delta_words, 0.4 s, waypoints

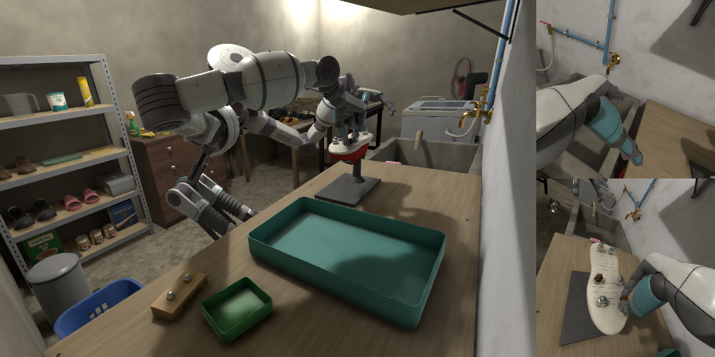R 257 243 906, 3 100 0, 94 -3 35, 2, tips 21 41 153, 25 72 155, 9 56 78. L 514 246 1362, 1 68 -73, -100 3 2, 119, tips 21 13 152, 30 -130 154, 6 -130 154. Camera 467, -3 37 93, 100 8 0

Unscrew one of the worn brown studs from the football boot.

R away 2 tipnear 1 ccw 32 tipleft 1 close 2t503510498i500492498m500500500 L away 1
